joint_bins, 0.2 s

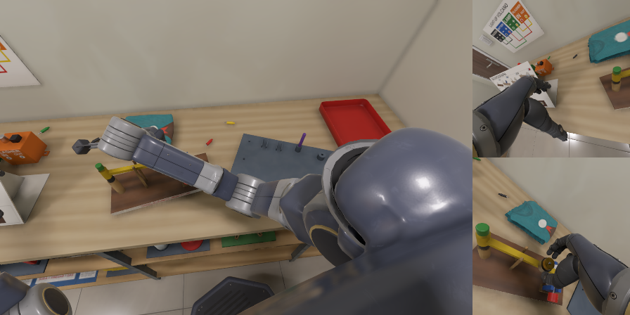R joints -6 41 -32 86 -12 -101 56, 555 -52 167, 2 0 -100, 91 -42 2, 38, tips 15 20 124, 24 74 126, 6 73 126, -10 40 65, -21 39 59. L joints 11 47 -1 93 7 -104 -6, 572 265 259, 0 0 -100, -100 0 0, 96, tips 15 12 123, 21 -106 124, 4 -106 125, -13 -107 122, -28 -104 102. Torso joints 622. Base. Camera 95 -42 675, 49 -34 -80, -57 -82 0

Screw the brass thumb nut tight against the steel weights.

131 127 128 131 132 132 119 101 128 128 128 128 128 128 128 128 128 128 128 129 128 128 128 128 128 128 128 128 128 128 255 128 128 128 128 128 128 128 128 128 128 128 128 128 128 128 128 128 128 128
